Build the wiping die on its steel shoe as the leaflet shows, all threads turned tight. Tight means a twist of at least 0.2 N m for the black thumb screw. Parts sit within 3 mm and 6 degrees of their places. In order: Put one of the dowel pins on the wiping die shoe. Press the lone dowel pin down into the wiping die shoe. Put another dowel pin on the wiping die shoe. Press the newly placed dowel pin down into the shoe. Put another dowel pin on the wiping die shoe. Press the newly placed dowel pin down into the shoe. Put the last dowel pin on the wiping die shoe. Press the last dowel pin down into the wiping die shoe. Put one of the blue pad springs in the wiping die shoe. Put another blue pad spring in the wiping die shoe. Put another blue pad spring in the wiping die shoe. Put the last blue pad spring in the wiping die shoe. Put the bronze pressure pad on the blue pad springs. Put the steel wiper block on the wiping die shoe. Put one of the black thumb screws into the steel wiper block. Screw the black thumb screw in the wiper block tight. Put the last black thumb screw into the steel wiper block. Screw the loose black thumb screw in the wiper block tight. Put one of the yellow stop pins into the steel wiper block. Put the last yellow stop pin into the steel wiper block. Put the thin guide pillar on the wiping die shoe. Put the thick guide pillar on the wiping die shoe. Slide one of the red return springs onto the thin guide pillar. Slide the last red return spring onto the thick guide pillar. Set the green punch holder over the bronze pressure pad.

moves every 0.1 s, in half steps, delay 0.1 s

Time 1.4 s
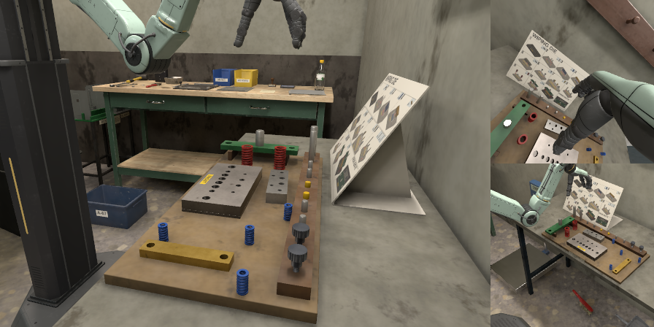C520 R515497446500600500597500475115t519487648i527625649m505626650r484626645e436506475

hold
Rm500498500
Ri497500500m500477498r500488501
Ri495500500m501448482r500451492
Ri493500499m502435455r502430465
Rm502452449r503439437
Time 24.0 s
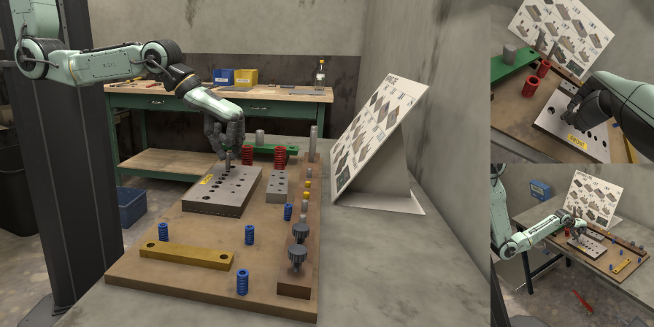C520 R492561432510600499597490478000t520544648i523569650m508554575r486551567e375509461

R499508498501500497500
R500512500
R500512500
R498510501
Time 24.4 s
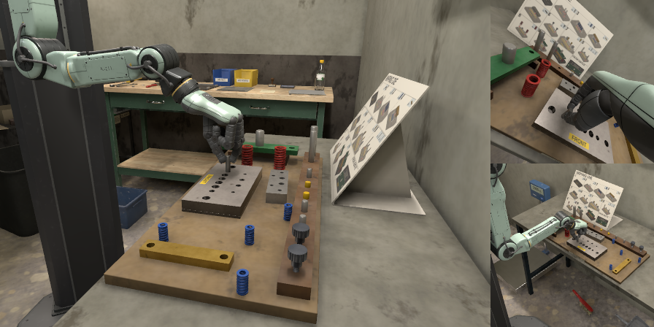C520 R492562432512599500597488478000t520544648i523569650m508554575r486551567e374509462

R498510501
hold
hold
R498506501
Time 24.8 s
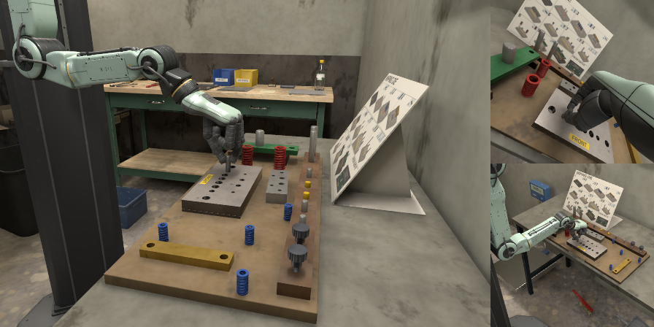C520 R492562432512599499597488478000t520544647i523569650m508554575r486551567e374509462

R498502501t502511497i501488496
R498502501t501504499i500496499
R498502501t500499500i501500500
R498502501i500501500
Rt500499500
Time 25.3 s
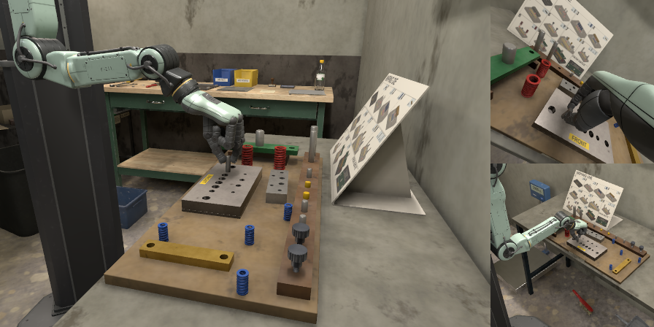C520 R492562432512599500597488478000t520543648i523571650m508554575r486551567e374509462

Ri499500500
Rt500497500i500502500
hold
Ri500502499
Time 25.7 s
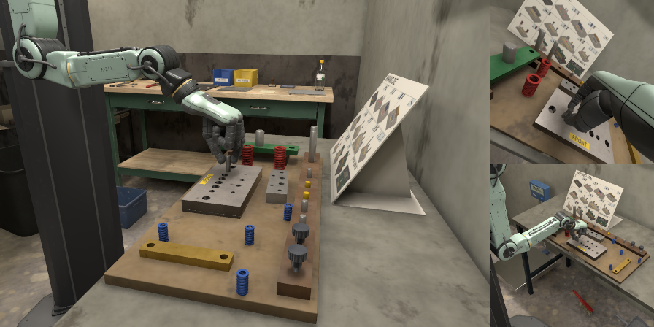C520 R492563432512599500597489478003t520541648i522572650m508554575r486551567e374509462

Rm500500502r500499503
Rt500498501i499502500m500499507r501497507
Rm500497507r501497508
Rt500498501m500499509r501498508
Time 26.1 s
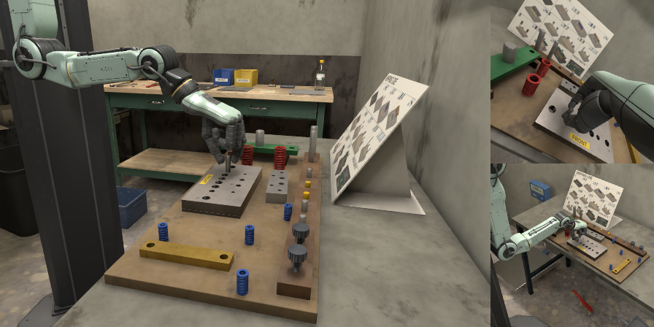C520 R492563432512599500597489478007t520538648i522575650m508553581r487549573e374509462

R500498500i499501500m500500506r500500506
R500494500499500503500t500499500m500501505
R504474498501500511500
R513456499503500521500m500500503r500500501
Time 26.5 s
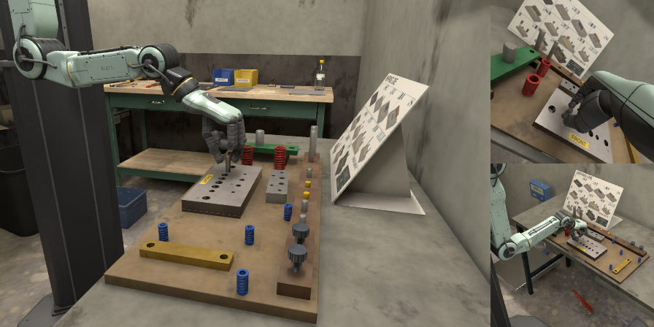C520 R492560432508600500597492478008t519537649i521576650m508552588r487549579e375509461

R531470496504500527500
R547496492503500530500
R539508493503500530500
R519510498503500525500
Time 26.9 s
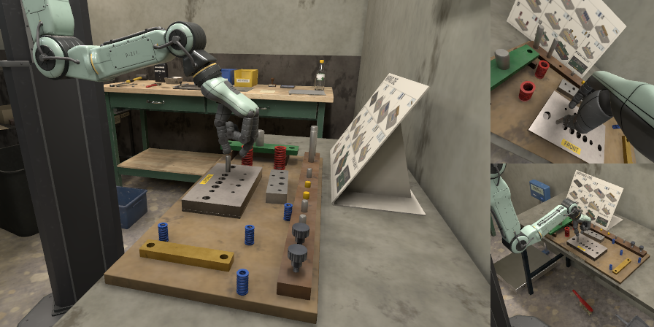C520 R498557431490599501597510478008t519537649i521576650m508552590r487548580e389508457

R502516499500500515500
R497522499
R496532500
R497536499
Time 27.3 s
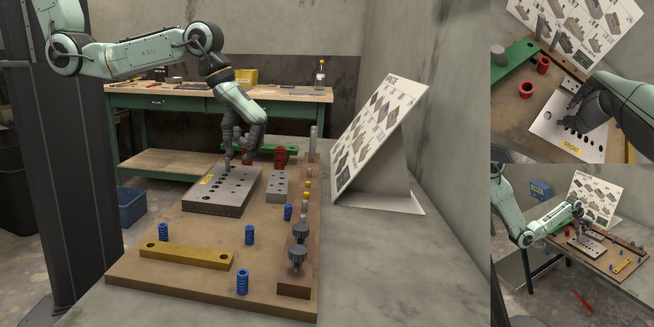C520 R499560431480598502595520478011t520535649i521576650m508552590r487548580e399506454

R497544499
R497550499t499506499
R493552499t500508499
Rt500512499
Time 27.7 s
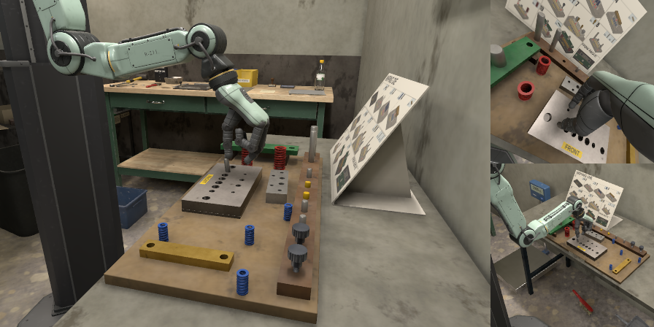C520 R500561431479598503595521478017t519528649i521576650m508552590r487548580e401506454

Rt501514498
Rt501515498
R487546500t501517498
R488532499t501518497
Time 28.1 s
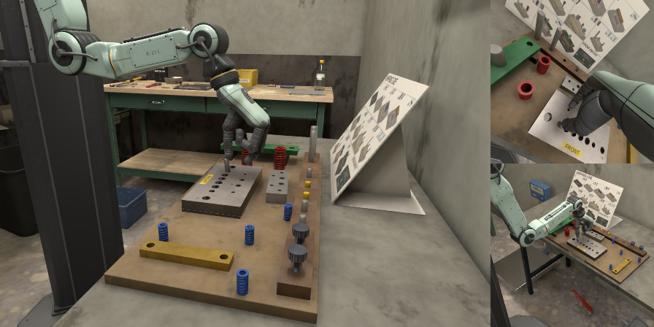C520 R500561431477597503595523478016t519529649i521576650m508552590r487548580e402506454

R490514498t501518497
R493496499498498492500t501517497
R494480501
R482476504t500502499
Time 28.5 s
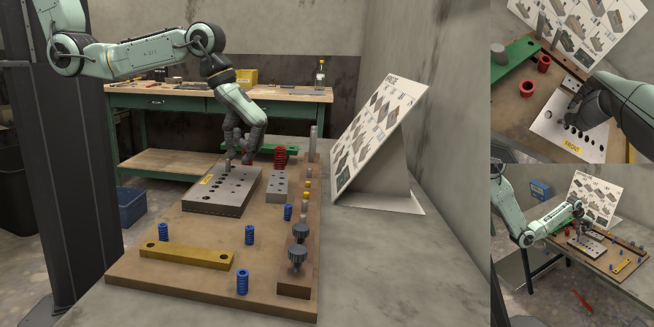C520 R499560431479598503595522478000t520546647i521576650m508552590r487548580e399507454

R468484508t499491501
R476494505t499489502
hold
R502502499t500496501
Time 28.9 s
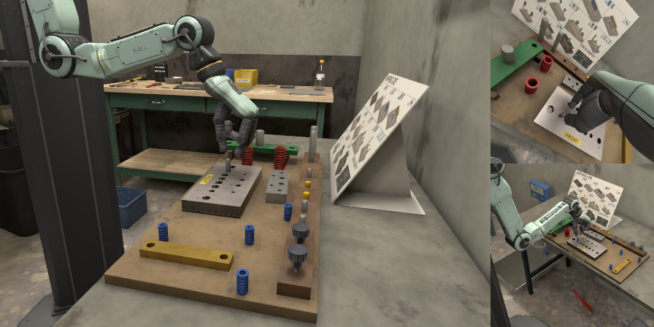C520 R494557432481598502596519478006t519539648i521576650m508552590r487548580e394508456

hold
hold
Rt500499500
hold
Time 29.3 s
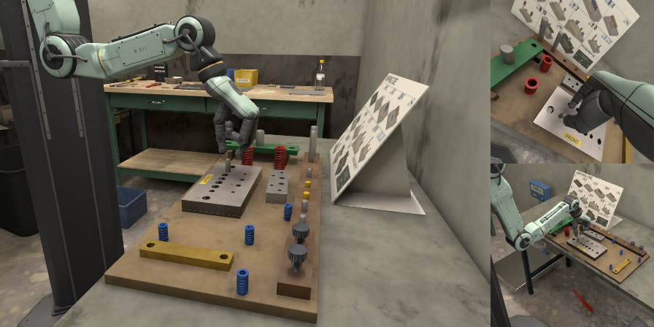C520 R495557432480598502596520478008t519537649i521576650m508552590r487548580e394507456

R498500501
R500500500
hold
hold
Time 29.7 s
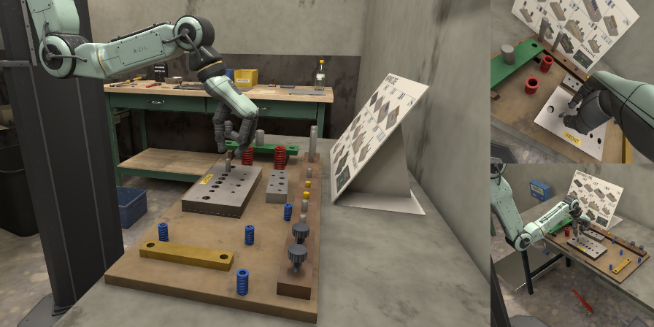C520 R494557432481598502596519478009t519537648i521576650m508552590r487548580e394508456

hold
R516510497
R532518494
R524514495
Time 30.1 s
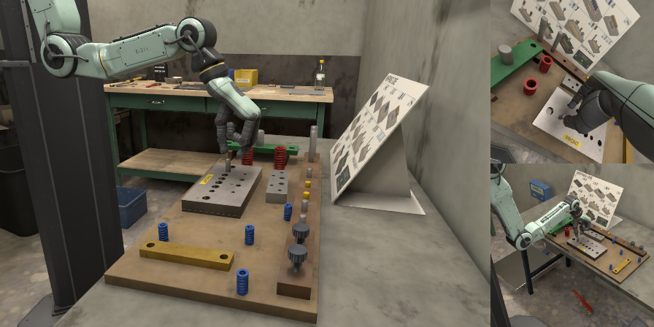C520 R497558432481598502596519478009t519537648i521576650m508552590r487548580e395507455

hold
hold
hold
hold
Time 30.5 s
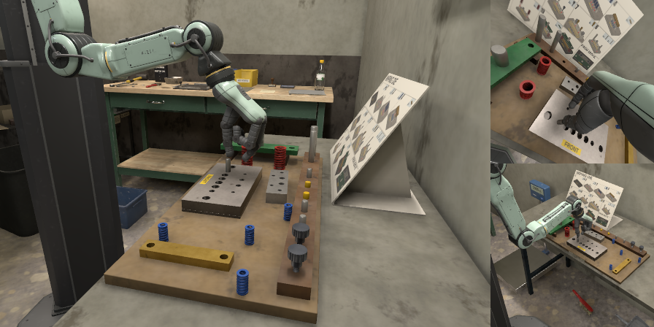C520 R499559431480598502596520478009t519537648i521576650m508552590r487548580e398507455

hold
R504502498
hold
hold
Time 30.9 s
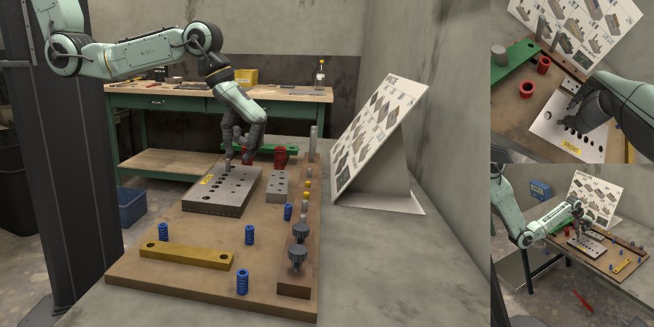C520 R499559431480598502596520478009t519537648i521576650m508552590r487548580e398507455

hold
R498508501
R500516500
R499514498
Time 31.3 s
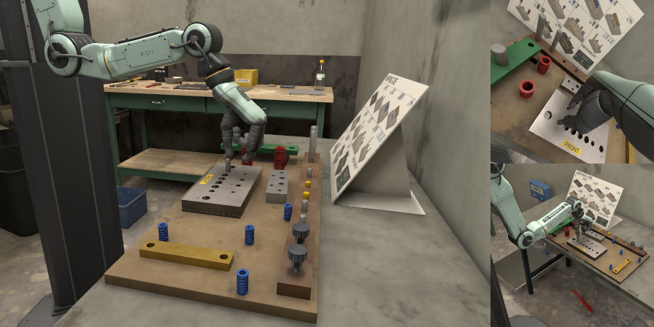C520 R499561431481598502596519478009t519537649i521576650m508552590r487548580e398507455

R497510497
R497514497
R497518499t500501500
R497526499
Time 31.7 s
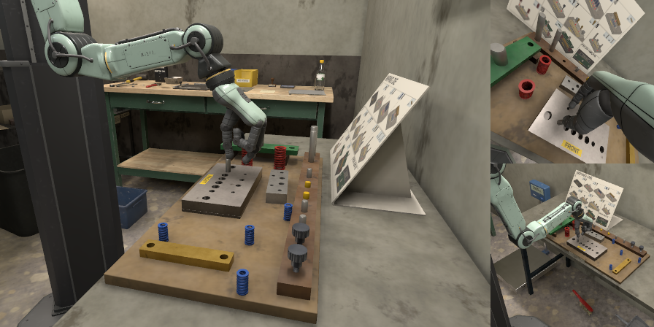C520 R499561431481598502596520478010t520535649i521576650m508552590r487548580e398507454

R497534499t500503500
R497540499
R496546500t500508499
R493548499t500510499
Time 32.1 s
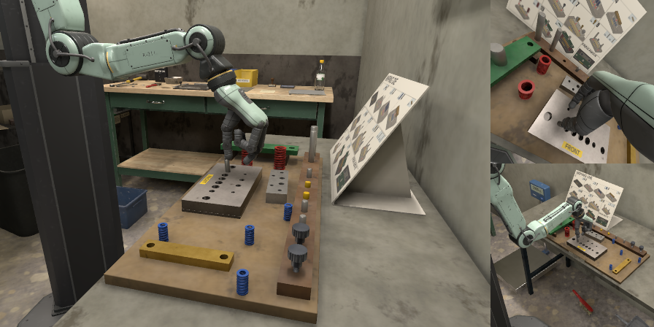C520 R500561431480598503595520478015t519530649i521576650m508552590r487548580e400506454

Rt501512498
Rt501513498
Rt501512498
R491528500
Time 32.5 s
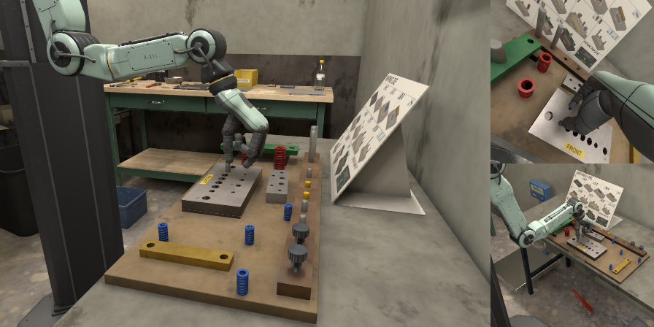C520 R500563431479598503595521478013t519533649i521576650m508552590r487548580e400506454

R494518501t501512498
R496508500t501511498
R499500498t501510498
R504492498
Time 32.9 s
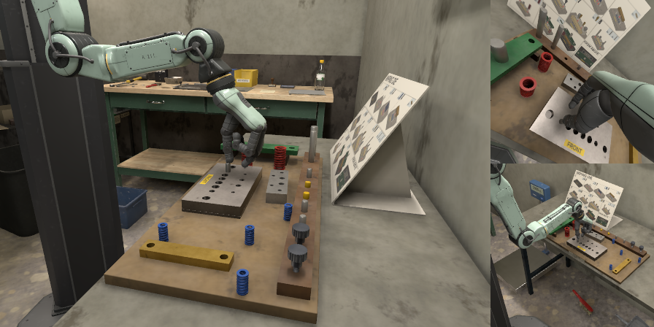C520 R499563431479598503595521478006t519539648i521576650m508552590r487548580e399507454

R523480498499500494500t501504499
R546474499498500490500t500495501
R569484497499500487500t499492501
R584500496498500486500t499492501
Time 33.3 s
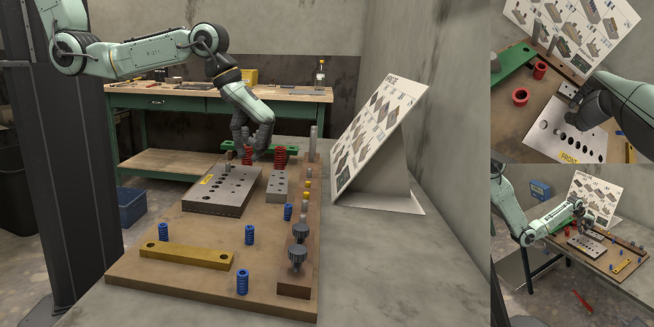C520 R506559430484599502596516478002t520543647i521576650m508552590r487548580e401506454

R592506495497500484500
R592506495497500484500t500498501
R591504496499500483500
R587504497498500481500
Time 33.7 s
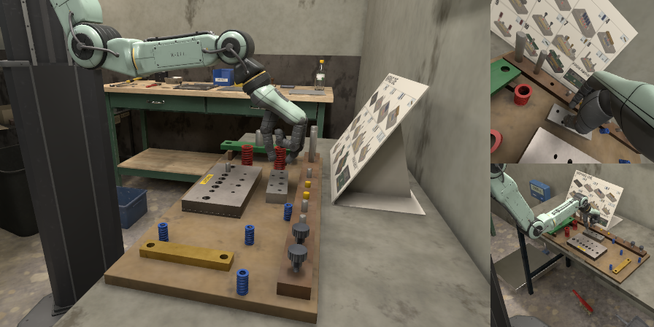C520 R527560429495600500597505478009t519537648i521576650m508552590r487548580e414502452

R572504498497500484500
R554502497498500490500
R528502498499502494500
R509500500
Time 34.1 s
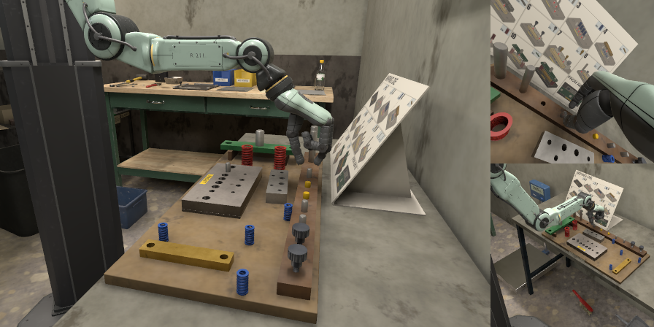C520 R542561428503600499598496478009t519537649i521576650m508552590r487548580e425496450

hold
hold
R499514498
R499528498t500503500i500499500
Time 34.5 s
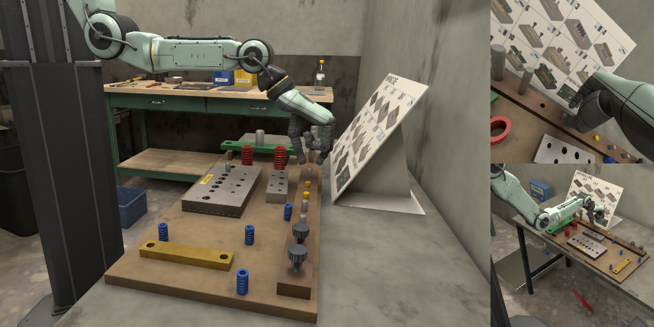C520 R542561429505600499597495478009t519537649i521576650m508552590r487548580e425496450

R499532498t500506500i500496500
R500528500
R498516501t500506500i500496500
Ri500496500
